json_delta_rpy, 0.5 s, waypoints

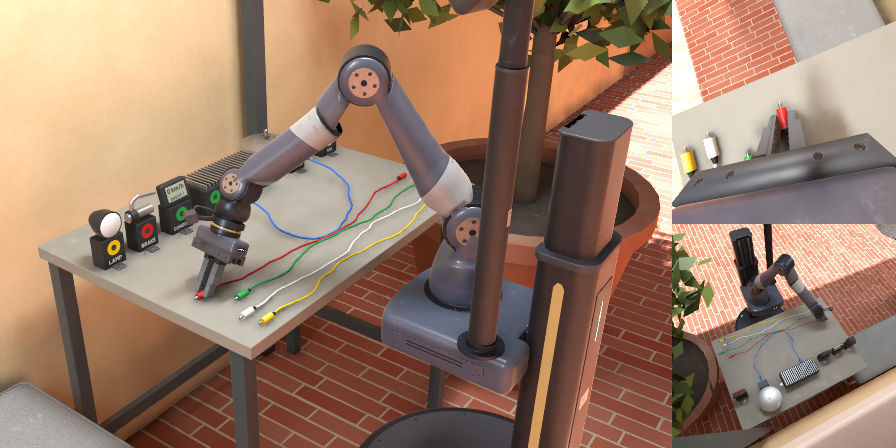R 457 363 15, 4 50 -87, 100 -9 0, 14. Base. Camera -562 1315 886, 52 -72 -46, -81 -59 1

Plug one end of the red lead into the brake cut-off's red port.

{"arm": {"position": {"x": 3.3, "y": -2.4, "z": 14.0}, "rotation": {"roll": 0.0, "pitch": 0.0, "yaw": -2.5}, "grip": 0.01}, "base": {"forward": -0.4, "left": -0.2, "turn_left": 0.0}}
